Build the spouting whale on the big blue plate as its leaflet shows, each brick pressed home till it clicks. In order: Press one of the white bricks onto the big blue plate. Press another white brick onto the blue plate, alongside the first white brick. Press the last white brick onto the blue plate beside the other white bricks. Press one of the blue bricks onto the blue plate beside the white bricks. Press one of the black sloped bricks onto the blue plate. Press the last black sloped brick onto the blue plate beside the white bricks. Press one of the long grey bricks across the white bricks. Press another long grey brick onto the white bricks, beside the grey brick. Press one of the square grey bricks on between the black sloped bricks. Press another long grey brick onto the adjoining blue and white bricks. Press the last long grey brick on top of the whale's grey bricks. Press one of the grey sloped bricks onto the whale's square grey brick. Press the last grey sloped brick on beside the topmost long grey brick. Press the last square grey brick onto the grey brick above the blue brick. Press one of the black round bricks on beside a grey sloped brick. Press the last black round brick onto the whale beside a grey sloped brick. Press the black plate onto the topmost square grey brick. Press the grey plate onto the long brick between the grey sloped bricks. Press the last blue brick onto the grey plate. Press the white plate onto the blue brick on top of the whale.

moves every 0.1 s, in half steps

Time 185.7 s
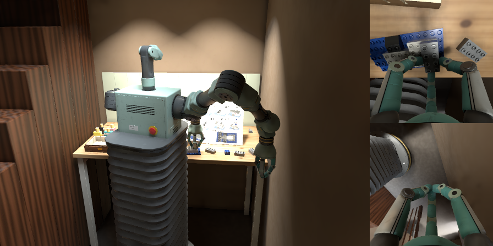C521 R583666524500600500553500415000t500495646i505506647m492506647e537560496 L513695663500600500592501539030t500525646i522487647m483490645e447629686

hold
L500502500
L498498501
L497498504t500496499i496505498m500501500
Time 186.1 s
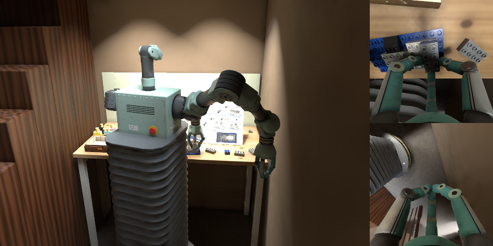C521 R583666524500600500553500415000t500495646i505506647m492506647e537560496 L513696663500600500592500539030t500525646i522487647m483490645e447630686

L494498501
L493498499
L493498495
L496498493
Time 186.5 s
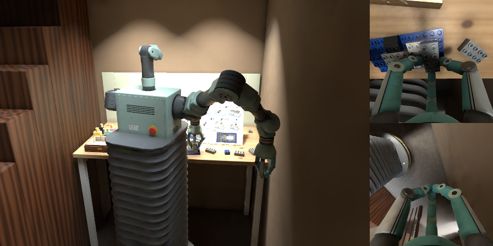C521 R583666524500600500553500415000t500495646i505506647m492506647e538560496 L513696663500600500592500539031t500526646i522487647m482491645e447630687

L501498493
L503498496
hold
L499498503
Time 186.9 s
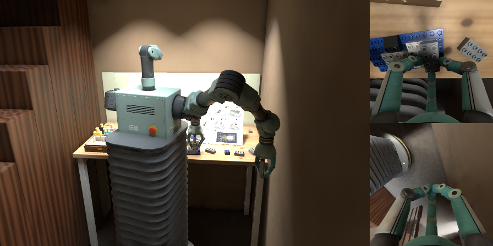C521 R583666524500600500553500415000t500495646i505506647m492506647e538560496 L513696663500600500592501539031t500525646i522487647m482491645e447630686

hold
L496498502
Lm502501499
Li496506498
hold
Lm502500499
hold
Lt500497499i497504499m501500500
Lt500499500i499501500
L497496499t500501500i501500500m499500500
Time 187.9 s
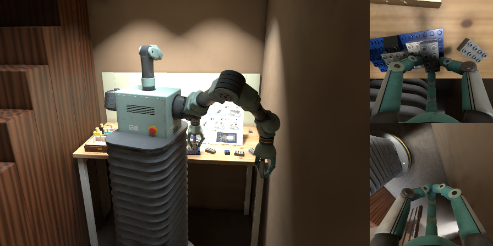C521 R583666524500600500553500415000t500495646i505506647m492506647e538560496 L513696663500600500592500539032t500526647i522487647m482491645e447630686

L497494499t500502500i502499500m498499500
L497492499t500502500m498499500
L497484499m498499500
L497476499i501500500m498499500
L497468499m497498501
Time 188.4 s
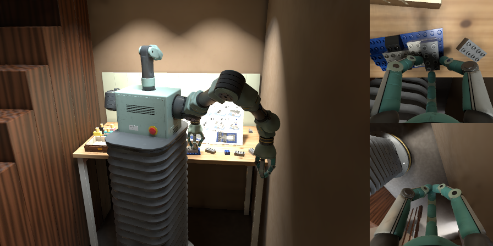C521 R583666524500600500553500415000t500495646i505506647m492506647e538560496 L513694663500600500592500539036t500528647i524486647m480490645e447629687

Rt500504498 L497466499m496497502
L497472499
hold
Lm499499500
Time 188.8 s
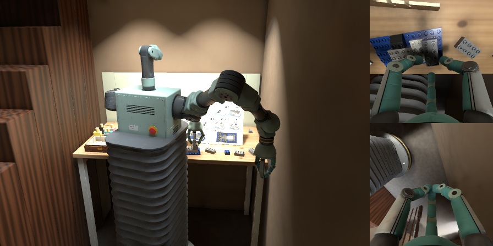C521 R583666524500600500553500415000t500495646i505506647m492506647e537560496 L513690663500600500592500539039t500528647i524486647m477487647e447626688

Lm499499500
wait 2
L498498501t500495500i495503500m504502500
L499498503
L498498505t500495500i495503500m504502500
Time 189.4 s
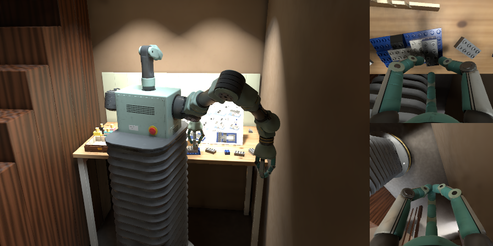C521 R583666524500600500553500415000t500495646i505506647m492506647e537560496 L513690663500600500592500539033t500524647i521488647m478487647e447626688

L499498507t500495500i495503500m504503500
L497498508t500495500i495503500m504503500
L497498508t500495500i495503500m504503500
L497498508t500495500i494503500m505502500
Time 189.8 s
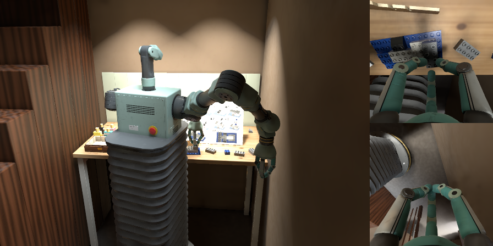C521 R583666524500600500553500415000t500495646i505506647m492506647e537560496 L513690665500600500592500539021t500518647i516491647m483491647e447626688

L497498508t500495500i494503500m505502500
L499498507t500495500i494503499m505502500
L499498507t500495500i494503499m505503500
L499498507t500495500i495503500m505503500
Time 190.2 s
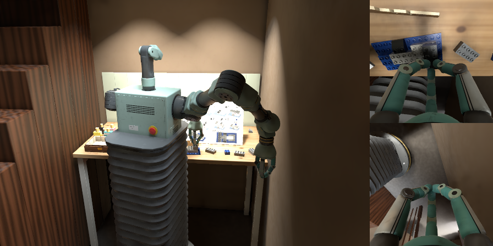C521 R583666524500600500553500415000t500495646i505506647m492506647e537560496 L513690666500600500592500539008t500512647i509495647m488493647e447625688

L498498505501500497500t500495500i496503500m505503500
L497498506t500495500i496503500m505503500
L497498506t500495500m505503500
L498506505t500496498i494503497m505503497
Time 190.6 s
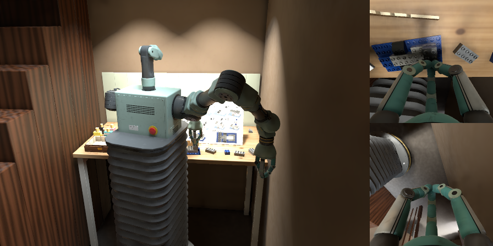C521 R583666524500600500553500415000t500495646i505506647m492506647e537560496 L513690667501600500592499539000t500508648i506496648m492495648e446625688

L499514503t500494497i493504496m507504496
L498522501
L497524499
L496532500t500485492i481512487m518511488
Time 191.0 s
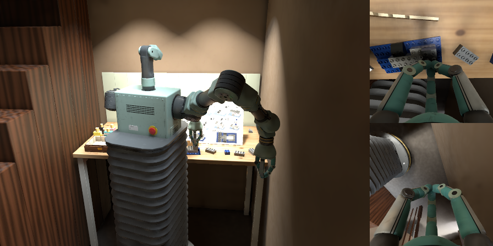C521 R583666524500600500553500415000t500495646i505506647m492506647e538560496 L514691668501600500592499539000t500507647i506496648m494496647e446626688

L496538500t500475483i469518473m529518475
L496536500t500471478i464521464m534521467
L494538501t500472480
L493538499m533521469
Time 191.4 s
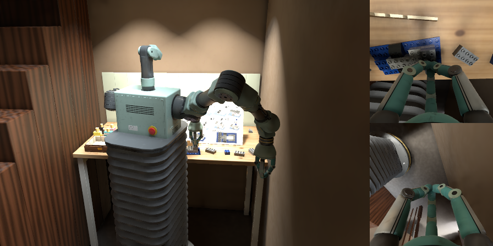C521 R583666524500600500553500415000t500495646i505506647m492506647e538560496 L514692668502600501592498539000t500504645i505496647m495496645e446627688

L493536499
L493524499
L493508499
L493488499e503494501
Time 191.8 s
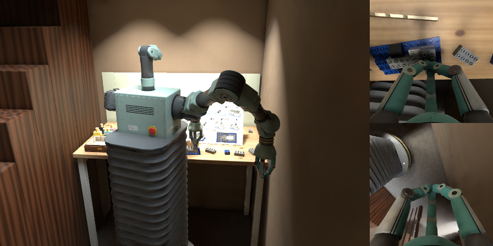C521 R583666524500600500553500415000t500495646i505506647m492506647e538561496 L514692668502600500592498539000t500504646i505496647m495496646e446627688

L493470499e502486504
L493466499i465521465
Lm533520468
hold
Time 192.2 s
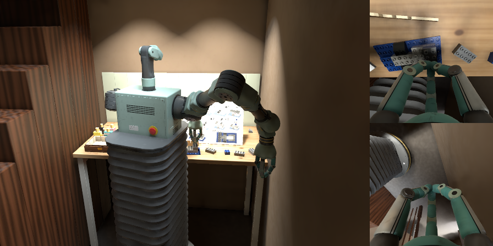C521 R583666524500600500553500415000t500495646i505506647m492506647e537560496 L513688668501600500592499539000t500505646i505496647m495496646e446625689

hold
hold
hold
L498490501t500478484i470518471m528517474
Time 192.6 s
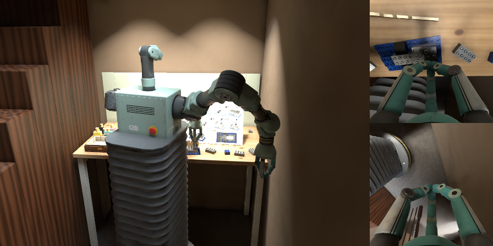C521 R583666524500600500553500415000t500495646i505506647m492506647e537560496 L513688668501600500592499539000t500505646i505496647m495496646e446625689

L497484499t500504497i495503492m504503493
L499476498t500531501i528484500m472485501
Rt500503498 L501474497t500542501i536479501m462478502
L507476496i536479502m464479503
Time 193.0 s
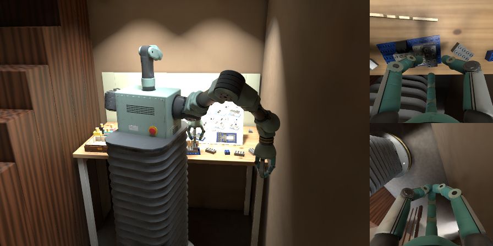C521 R583666524500600500553500415000t500495646i505506647m492506647e537560496 L514685668501600500592499539058t500539647i531482648m468482648e446623689

L514480493500502500500t500520499
L522486491500506500500
L530492489500514500500
L534498487500520500500t500501500i501500499m500500499
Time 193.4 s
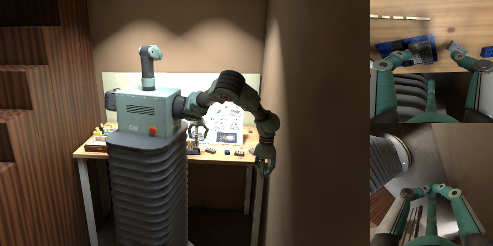C521 R583666524500600500553500415000t500495646i505506647m492506647e537560496 L518683667500600500594500535087t500552646i545474647m455474647e449621688

L536502486500528500500
L536506486500532500500
L536506488500534500500t500499500
L534508487500536500500
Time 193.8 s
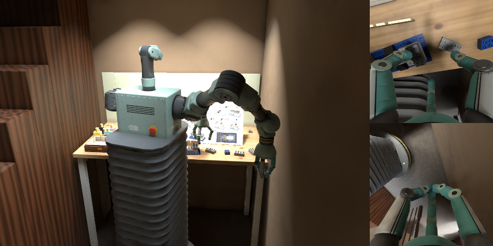C521 R583666524500600500553500415000t500495646i505506647m492506647e537560496 L523684665500600500598500521086t500552646i545475646m456475646e455620684

L534506487500536500500
L532508488500534500500
L530506489499530498500
L528506490501526497500
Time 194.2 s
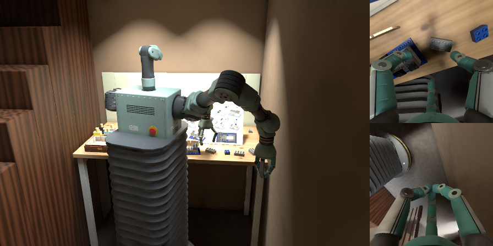C521 R583666524500600500553500415000t500495646i505506647m492506647e537560496 L530686663500600499600500500086t500551646i545475646m456475646e461619680

L524504490501522497500
L522506491502518499500
Rt500504499 L519508493500514500500
L514510493500510500500
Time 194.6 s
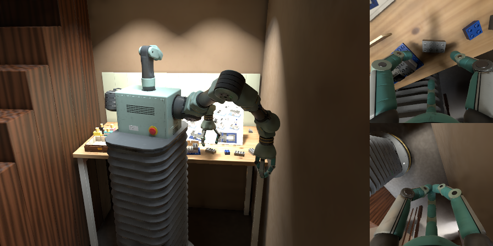C521 R583666524500600500553500415000t500495646i505506647m492506647e537560496 L533687662500600500600500490086t500551646i545475646m456475646e465619677

L509512495500508500500
L503512496
L501512497
L497512499
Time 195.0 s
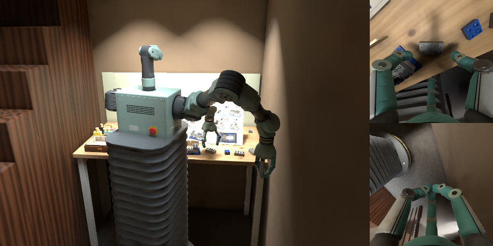C521 R583666524500600500553500415000t500495647i505507647m492506647e537560496 L535690661500600500599500487086t500551646i545475646m456475646e466620675

L497510499
Rt500503498 L497508499
hold
hold
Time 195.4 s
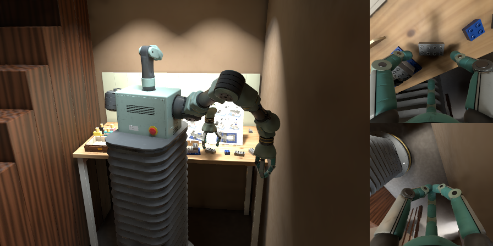C521 R583666524500600500553500415000t500495646i505507647m492506647e537560496 L535691661500600500599500487086t500551646i545475646m456475646e466621675

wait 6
L495496498
hold
hold
hold
hold
L497506499
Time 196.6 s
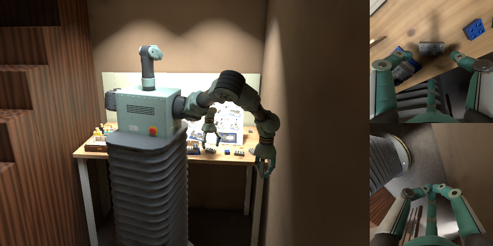C521 R583666524500600500553500415000t500495646i505507647m492506647e537560496 L535691661500600500599500487086t500551646i545475646m456475646e466621675

L497516499
L496530497
L496538497500502500500
L496542497
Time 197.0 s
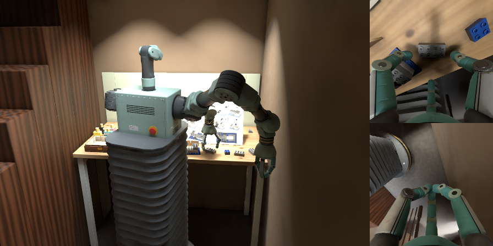C521 R583666524500600500553500415000t500495646i505507647m492506647e537560496 L534695661500600500599500487086t500551646i545475646m456475646e466624675

L497540499
L497530499
L499522498
hold
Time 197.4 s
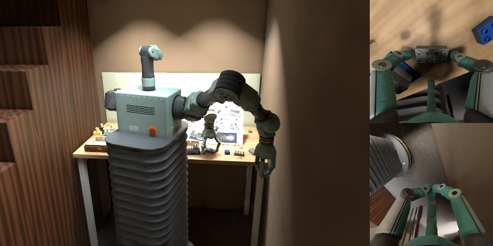C521 R583666524500600500553500415000t500495646i505507647m492506647e537560496 L534702661500600500599500486086t500551646i545475646m456475646e466628673

L497504499
hold
hold
hold
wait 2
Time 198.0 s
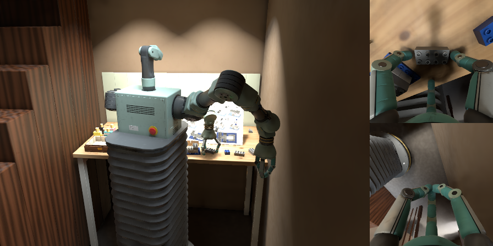C521 R583666524500600500553500415000t500495646i505507647m492506647e537560496 L534702661500600500599500486086t500551646i545475646m456475646e466628673

Lt500491500i492504500m507504500
Lt500488500i489506500m510506500
Lt500498500i497501500m503502500
Lt500496499i494504499m506504499
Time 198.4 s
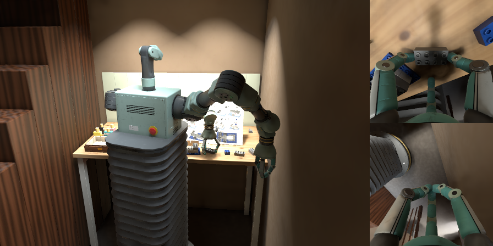C521 R583666524500600500553500415000t500495646i505507647m492506647e537560496 L534702661500600500599500486072t500545646i539477646m463478646e466628673

L497496499e500508496
L497490499t500494499i494505499m506503499
L496484497t500494500i494506500m504502500
L496476497t500494500
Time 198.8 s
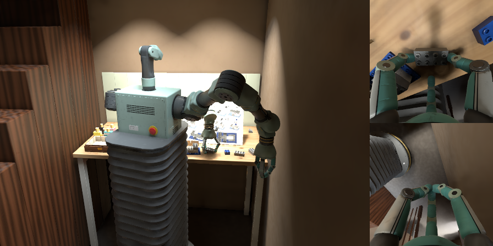C521 R583666524500600500553500415000t500495646i505507647m492506647e537560496 L534701661500600500599500486065t500543646i537477646m469482645e466629673

L497470499
L497466499i495507499
L497472499
L497480499
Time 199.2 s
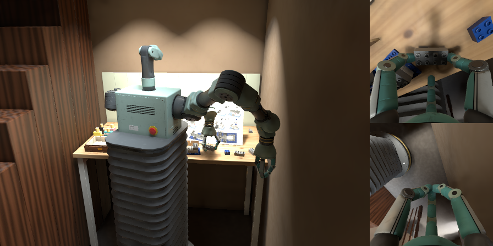C521 R583666524500600500553500415000t500495646i505507647m492506647e537560496 L534697661500600500599500486065t500543647i537477647m469482646e466626674

hold
hold
hold
L488468499500502500500
L472442503502510499500
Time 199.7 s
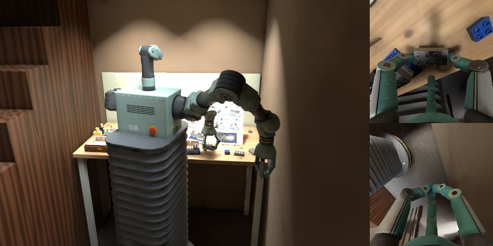C521 R583666524500600500553500415000t500495646i505507647m492506647e537560496 L534696661500600500599500486065t500543647i537477647m469482646e466625674

L436420511502536499500
L397420518500568500500
L364428525500598500500i496508499
L352444527500614500500
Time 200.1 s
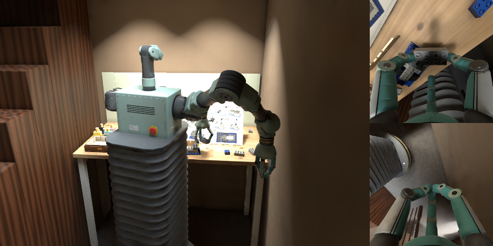C521 R583666524500600500553500415000t500495646i505507647m492506647e537560496 L521683664501600500591500457065t500543647i537477647m469482646e455614686

L364480524498606501500e388462563
L388516518498588501500e408494543
L426542509499558503500
L460550505500532500500
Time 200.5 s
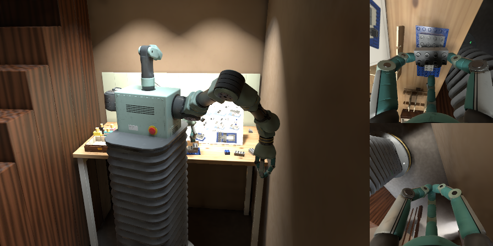C521 R583666524500600500553500415000t500495646i505507647m492506647e538560496 L502683667501600500557499418065t500543647i537478647m469482646e438611694

L485538501500514500500
L494524501
hold
hold
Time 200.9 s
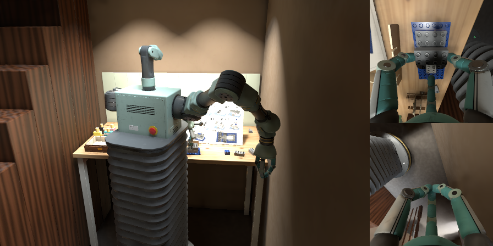C521 R583666524500600500553500415000t500495646i505507647m492506647e538560496 L500689668501600500552499414065t500543647i537478647m469482646e437614695

hold
hold
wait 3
Ri496497497 L495502498
L493508499
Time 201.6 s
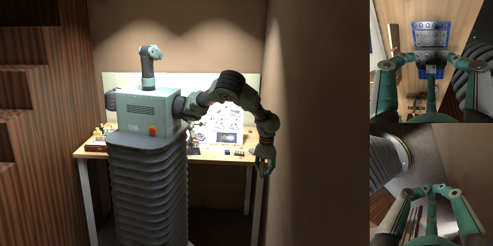C521 R583666524500600500553500415000t500495646i505507647m492506647e538560496 L500689668501600500552499414065t500543647i537478647m469482646e437614695

L493514499
L495518498
L497520499
L497520499
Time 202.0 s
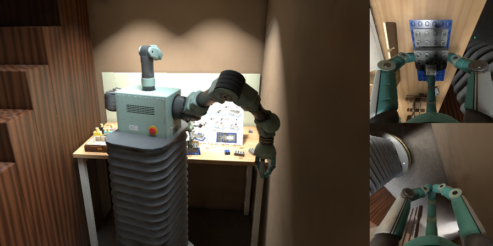C521 R583666524500600500553500415000t500495646i506507647m493506647e537560496 L500692667501600500552499414065t500543647i537478647m469482646e436616694

L499516498
L499512498
L501508497
L500508500
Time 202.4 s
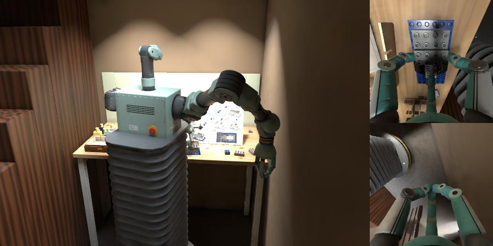C521 R583666524500600500553500415000t500495646i506507647m493506647e537560496 L500695667501600500552499414065t500543647i537478647m469482646e437618694

L501504497
L501502497
L500500496
hold
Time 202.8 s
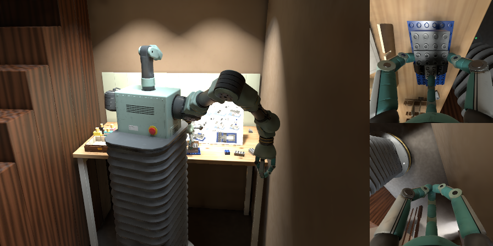C521 R583666524500600500553500415000t500495646i506507647m493506647e538560496 L500695667501600500552499414065t500543647i537478647m469482646e437618694

L499500498
L498500501
L497500504
Ri495497498 L497500506
L497500504
L497500499
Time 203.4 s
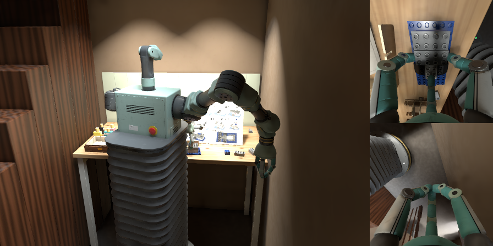C521 R583666524500600500553500415000t500495646i506507647m493506647e538560496 L501695668501600500552499414065t500543647i537478647m469482646e437618694

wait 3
L496498497t500497500i498504500
Lt500501500i499500500
L497496499t500502500i501499500m499499500
L497494499t500503500i502499500m497498500
L497486499t500503500i503499500m496498500
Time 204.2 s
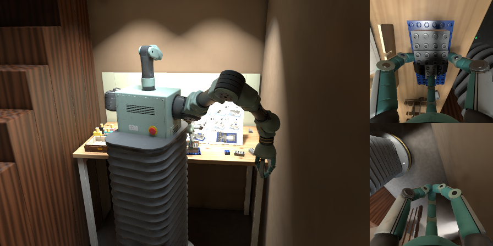C521 R583666524500600500553500415000t500495646i506507647m492506647e538560496 L500695668501600500552499414069t500545647i539476647m468482646e437618694

L497478499
L497470499t500500499i501500500m494497501
L497468499t500499500i500501500
L497474499m496497501
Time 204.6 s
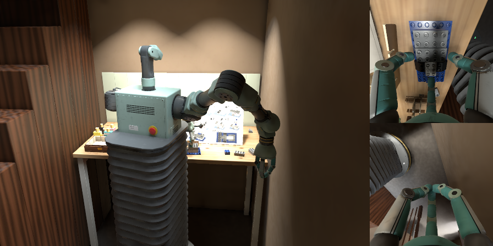C521 R583666524500600500553500415000t500495646i506507647m492506647e537560496 L500691667501600500552499414075t500546646i540476647m463479646e437615694

hold
Lm498499500
hold
hold
L499496498t500495500i496503500m504503500
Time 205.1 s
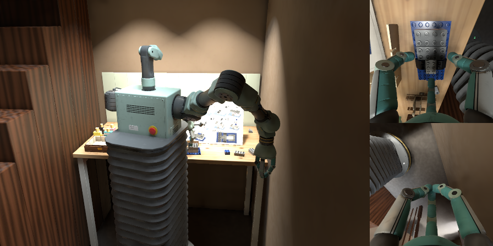C521 R583666524500600500553500415000t500495646i506507647m492506647e537560496 L500690668501600500552499414076t500546647i540477647m460477647e437614694

L502498499
Lt500495500i495502500m504502500
L502498499t500495500i495502500m505502500
Rt500504498 L502498499t500495500i495502500m505502500
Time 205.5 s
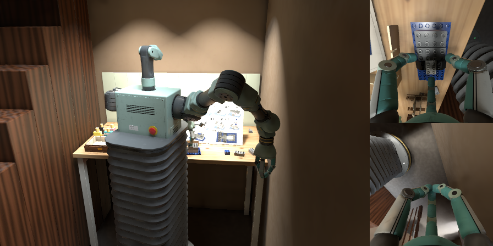C521 R583666524500600500553500415000t500495646i506507647m492506647e537560496 L501690668501600500552499414065t500540647i535479647m465480647e437614694

L502498499t500495500i495503500m505503500
L504498498t500494500i495503500m505503500
L504498498t500494500i495503500m505503500
Lt500494500i495503500m505503500
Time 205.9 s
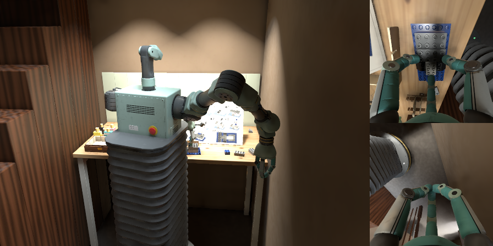C521 R583666524500600500553500415000t500495646i506507647m492506647e537560496 L502690668501600500552499414051t500532647i529483647m471483647e438614694

L502498499501500502500t500494500i495503500m505503500
L502498499t500494500i495503500m505503500
L503498501t500495500i495503500m505503500
L503498501t500495500i495503500m505503500
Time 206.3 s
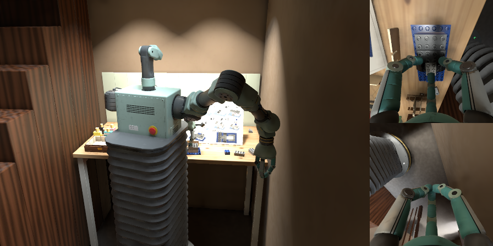C521 R583666524500600500553500415000t500495646i506507647m492506647e537560496 L503690668500600500552500414037t500525647i523486647m477486647e439614694

L503496501t500495500i495503500m505503500
L504496498t500495500i495503500m505503500
L504496498t500495500i495503500m505503500
L504498498t500495500i495503500m505503500
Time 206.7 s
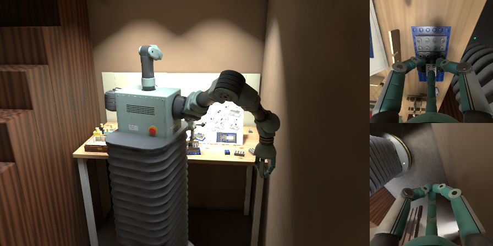C521 R583666524500600500553500415000t500495646i506507647m492506647e537560496 L503690668500600500552500414023t500519647i518490647m483490647e440614693

Lt500495500i495503500m505503500
L502498499t500495500i495503500m505503500
L502498499t500495500i495503500m505503500
L503498501t500495500i495503500m505503500
